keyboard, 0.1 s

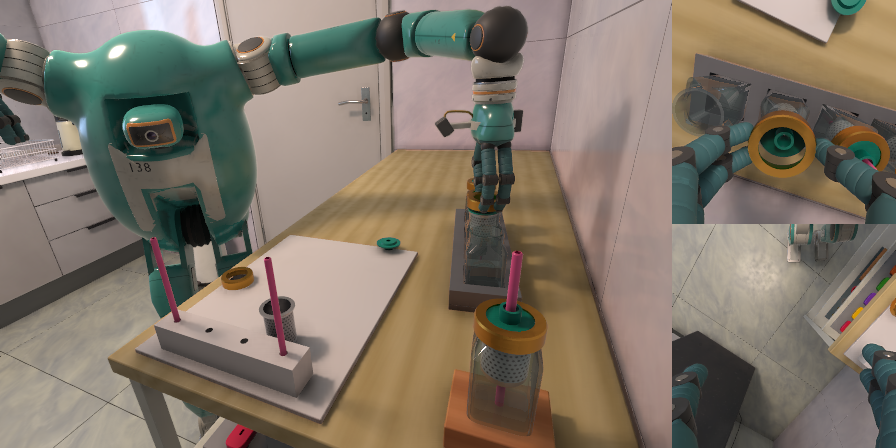R -507 35 474, 0 100 0, 97 0 25, 126, tips 0 -75 146, 12 74 147, -12 74 147. L 231 201 566, 0 100 0, 10 0 100, 47, tips 0 32 145, 12 -33 146, -12 -32 147. Base. Camera 337, -3 38 93, 100 8 0

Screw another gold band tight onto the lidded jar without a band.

L> f4 x15
